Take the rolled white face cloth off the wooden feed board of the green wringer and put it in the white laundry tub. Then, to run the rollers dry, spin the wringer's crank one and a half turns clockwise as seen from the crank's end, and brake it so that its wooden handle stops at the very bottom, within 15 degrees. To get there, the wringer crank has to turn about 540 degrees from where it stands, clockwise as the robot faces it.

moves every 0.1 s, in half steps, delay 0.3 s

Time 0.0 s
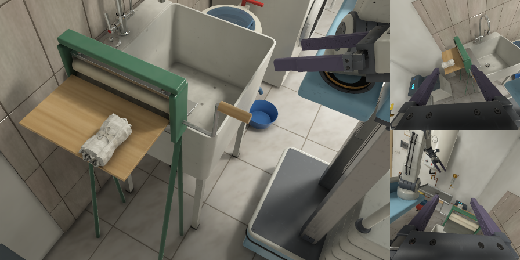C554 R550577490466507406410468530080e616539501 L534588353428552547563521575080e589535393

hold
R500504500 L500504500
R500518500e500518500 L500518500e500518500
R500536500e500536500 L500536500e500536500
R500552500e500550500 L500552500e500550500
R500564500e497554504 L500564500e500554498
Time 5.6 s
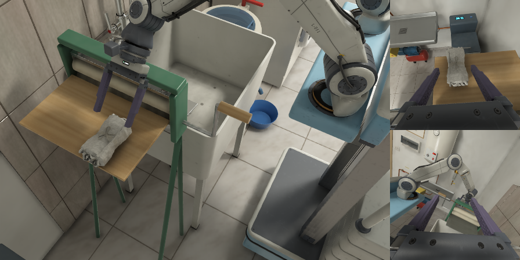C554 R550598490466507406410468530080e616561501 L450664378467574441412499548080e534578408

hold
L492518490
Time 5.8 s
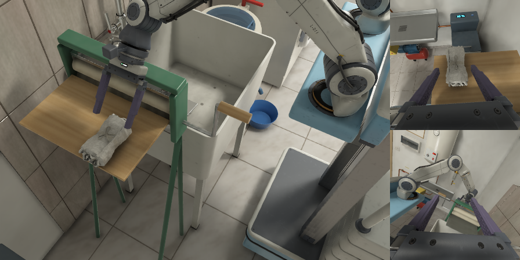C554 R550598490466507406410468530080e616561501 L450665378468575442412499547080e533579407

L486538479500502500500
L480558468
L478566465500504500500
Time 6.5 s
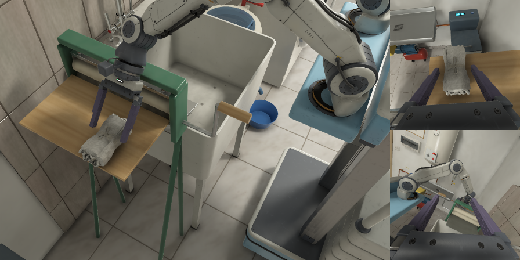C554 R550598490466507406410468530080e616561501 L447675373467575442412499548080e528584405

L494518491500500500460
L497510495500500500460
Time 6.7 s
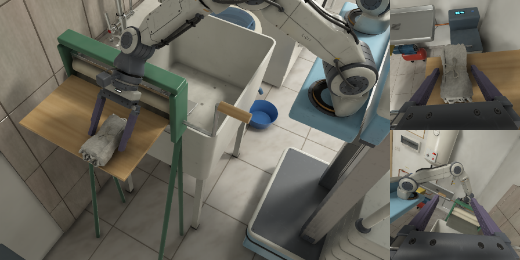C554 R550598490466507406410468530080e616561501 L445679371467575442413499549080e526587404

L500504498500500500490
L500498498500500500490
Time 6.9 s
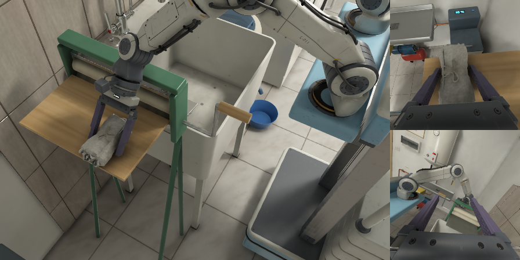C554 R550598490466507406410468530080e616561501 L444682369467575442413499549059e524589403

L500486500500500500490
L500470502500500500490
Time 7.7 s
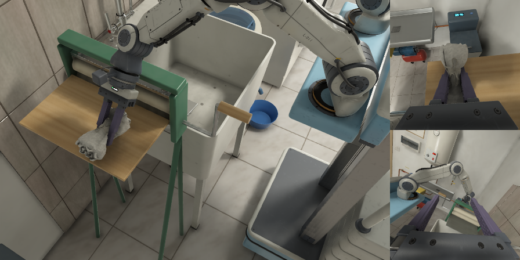C554 R550598490466507406410468530080e616561501 L444674370466574442413499550022e526586403

L503464517498504500492
L502482509500502500493
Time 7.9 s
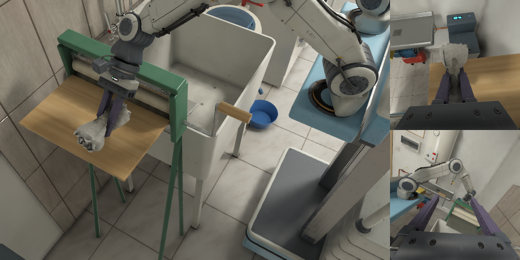C554 R550598490466507406410468530080e616561501 L444668372465574443414499552017e529583404

L502496502500500500493
L500500500500500500494
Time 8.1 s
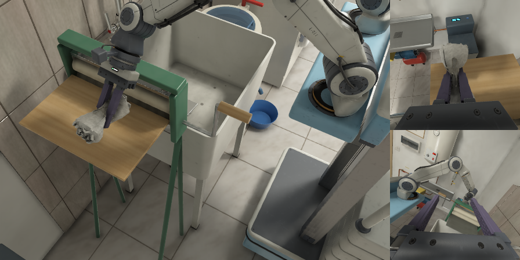C554 R550598490466507406410468530080e616561502 L445663375464573443415499553014e531581405

L500500500500500500493
L500500500500500500494
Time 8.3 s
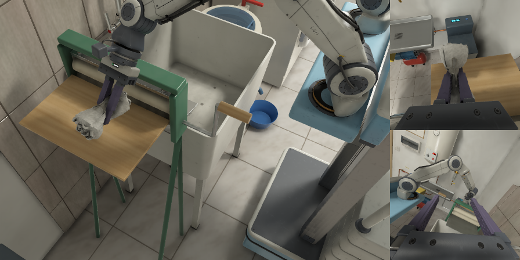C554 R550598490466507406410468530080e616561501 L445662375463573443416499554013e532580405

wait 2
L501478514500502502500
L504456531498506502500
L509432552495512503500
L514424568493516505500
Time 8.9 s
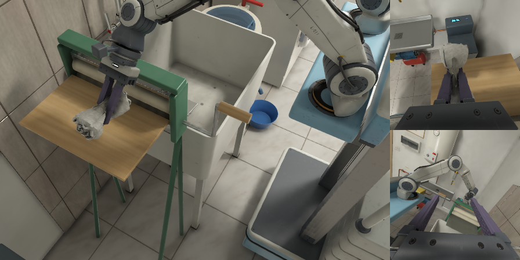C554 R550598490466507406410468530080e616561501 L445662375463573443416500554013e532580405

L517420586493518507500
L522424602493520507500
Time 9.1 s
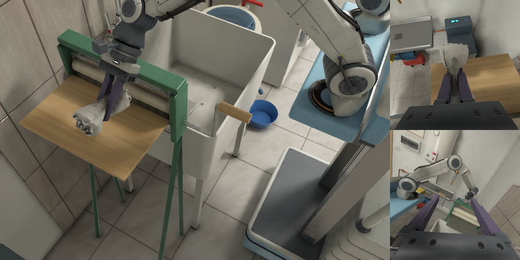C554 R550598490466507406410468530080e616561501 L445659377462573443416499555013e534578406

L526436615492522509500
L530450624492524509500
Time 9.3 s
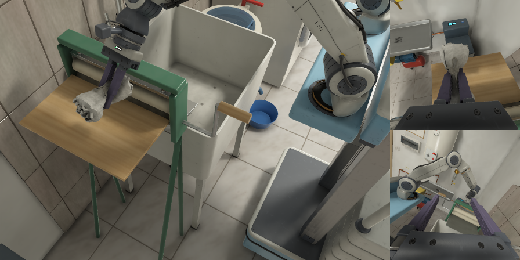C554 R550598490466507406410468530080e616561502 L446653382459571443419499558012e538575408

L533470630492526509500
L533490632495526507500
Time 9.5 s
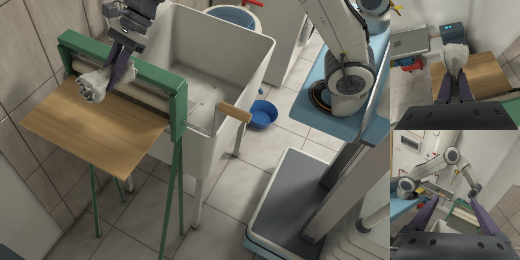C554 R550598490466507406410468530080e616561502 L448646391454569444422499563012e543572411

L533512632495524505500
L533530630497524504500
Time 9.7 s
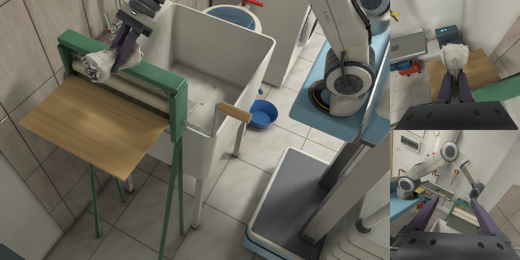C554 R550598490466507406410468530080e616561501 L450641401448566446427498568012e547569414

L534548626498522502500
L533560620498522502500
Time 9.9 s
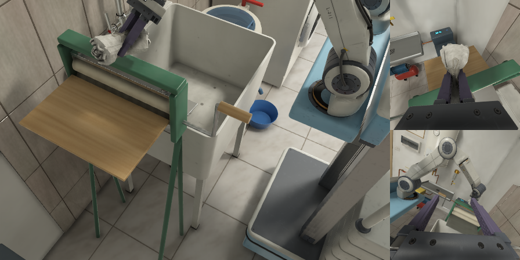C554 R550598490466507406410468530080e616561501 L453640412442564449432498574012e551568417

L532574612498520498500
L531584605499518496500
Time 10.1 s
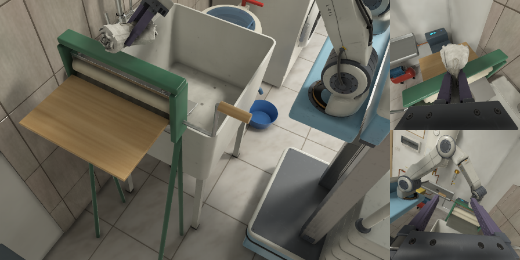C554 R550598490466507406410468530080e616561501 L456642423438563452438498578012e552568421

L529594599499516496500
L528602593499514494500
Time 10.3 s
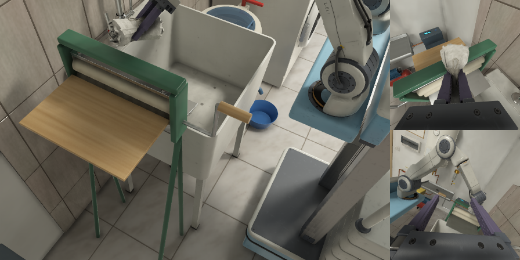C554 R550598490466507406410468530080e616561501 L459646434435562456443498582012e553570426

L525610584497514493500
L523614575497514493500
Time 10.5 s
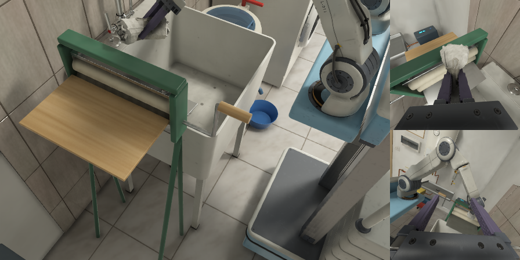C554 R550598490466507406410468530080e616561501 L462653443433562459447500585012e552572431

L520620567497512493500
L519622561499512494500
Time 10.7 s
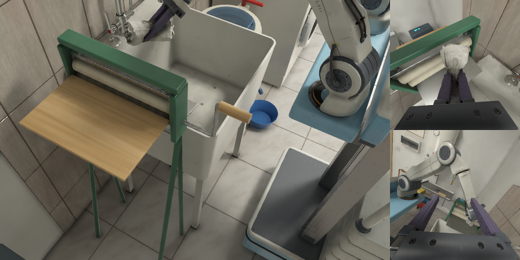C554 R550598490466507406410468530080e616561501 L465662451432563461451501587012e550576436

L516626554499512494500
L513630549499514494500
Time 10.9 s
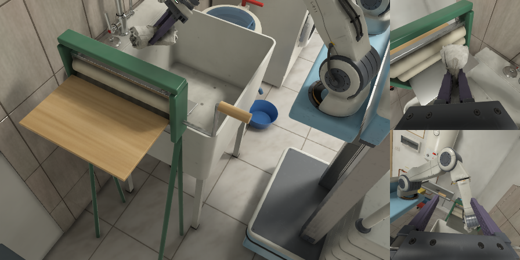C554 R550598490466507406410468530080e616561501 L467671458432564463455503589012e548581442

L510632545499514496500
L507634540501514496500
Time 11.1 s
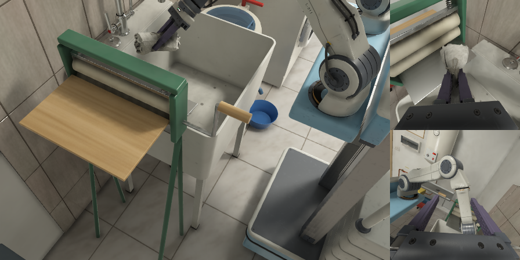C554 R550598490466507406410468530080e616561501 L468682463432565465457504590012e546588448

L506634534503514494500
L504636531505516495500
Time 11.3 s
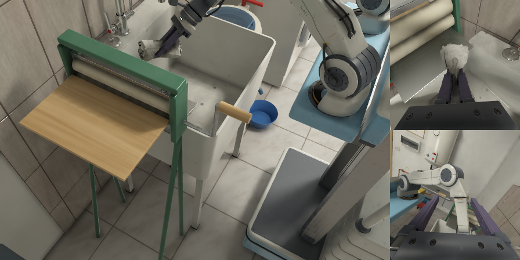C554 R550598490466507406410468530080e616561501 L470693467432566467461506592012e544595452

L505636529505518495500
L507638528507518493500
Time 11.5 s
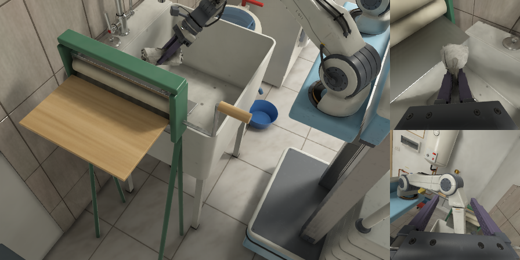C554 R550598490466507406410468530080e616561501 L470704471432567470465506593012e542603457

L507638526508518491500
L508638524510518492500
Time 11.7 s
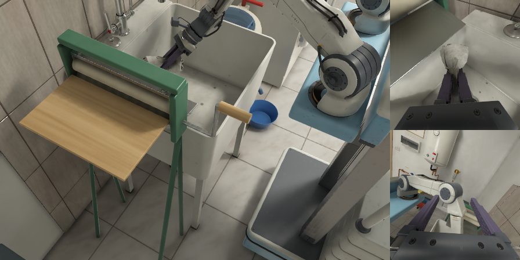C554 R550598490466507406410468530080e616561501 L471716474432568473469506595012e540611460

L510638522510520490500
L514638521510520490500
